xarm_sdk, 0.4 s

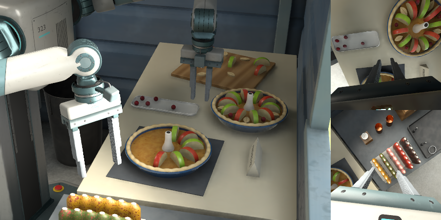R 577 -454 219, 15 -9 -99, -50 -87 0, 80. L 592 132 116, 0 -1 -100, 98 18 0, 34. Base. Camera 1140 -1303 958, -37 78 -51, 90 43 1
right.set_servo_cartesian([576.8, -454.3, 218.6, 179.9, -9.8, -29.9])
right.set_gripper_position(533)
left.set_servo_cartesian([592.3, 131.9, 116.1, -180.0, 0.3, 100.6])
left.set_gripper_position(228)
base.move(0.0, 0.0, 0.0)

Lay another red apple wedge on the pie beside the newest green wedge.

right.set_servo_cartesian([576.9, -454.2, 218.7, 179.9, -9.8, -29.9])
left.set_servo_cartesian([611.5, 249.7, 118.0, -179.7, 0.0, 94.2])
base.move(0.0, -0.1, 0.0)
